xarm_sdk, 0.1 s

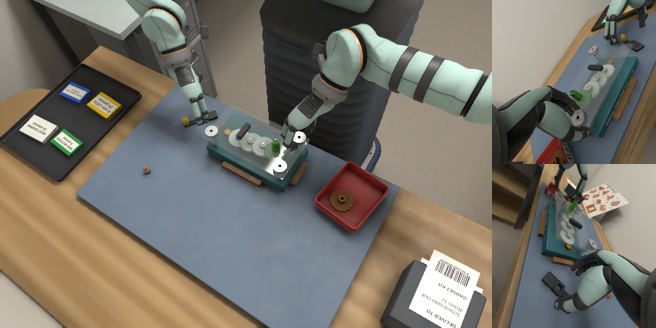R 376 -161 880, 0 0 -100, 62 79 0, 55, tips 12 6 105, 18 73 106, 3 73 105. L 353 91 919, -2 -1 -100, -94 33 1, 31, tips 13 -17 105, 18 -61 106, 4 -61 105. Base. Camera 734 285 1558, -37 -34 -86, -55 83 -10
right.set_servo_cartesian([376.1, -160.6, 879.8, 180.0, -0.2, 141.9])
right.set_gripper_position(579)
right.move_thumb(12.5, 5.8, 104.5)
right.move_index(17.6, 73.3, 105.6)
right.move_middle(3.1, 73.2, 105.3)
left.set_servo_cartesian([352.7, 90.6, 919.5, 179.2, -0.7, -109.4])
left.set_gripper_position(332)
left.move_thumb(13.0, -17.2, 104.8)
left.move_index(18.3, -61.4, 105.6)
left.move_middle(3.7, -61.1, 105.4)
base.move(0.0, 0.0, 0.0)

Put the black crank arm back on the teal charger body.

right.set_servo_cartesian([376.4, -161.2, 879.6, 180.0, -0.2, 141.9])
right.set_gripper_position(582)
right.move_thumb(12.6, 5.5, 104.5)
right.move_index(17.7, 74.2, 105.1)
right.move_middle(3.1, 73.4, 105.4)
left.set_servo_cartesian([352.8, 89.5, 920.0, 179.7, -0.2, -82.9])
left.set_gripper_position(330)
left.move_thumb(13.0, -16.5, 104.8)
left.move_index(18.3, -61.5, 105.6)
left.move_middle(3.7, -60.9, 105.4)
base.move(0.1, 0.0, 0.0)
